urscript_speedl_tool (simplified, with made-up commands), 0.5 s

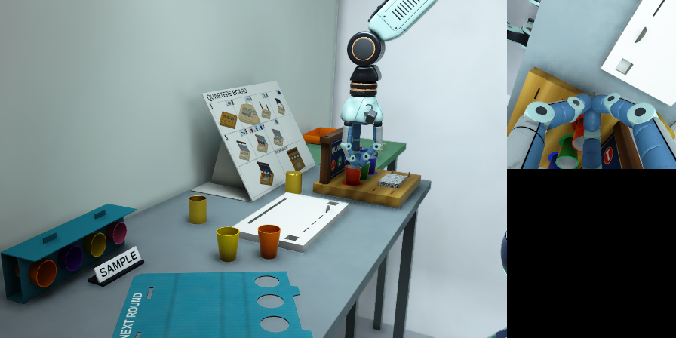R 246 281 1110, 0 100 0, -87 0 49, 0, tips 0 -8 147, 6 4 146, -7 5 145. Base. Camera 398, 0 26 96, 100 -1 0

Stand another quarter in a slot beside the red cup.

speedl(in_tool([-0.141, -0.037, 0.095, 0.01, 0.00, 0.01]), a=5)
rq_move(255)
set_thumb([0.000, 0.000, 0.000])
set_index([0.000, 0.000, 0.000])
set_middle([0.000, 0.000, 0.000])
set_base([0.000, 0.000, 0.000])
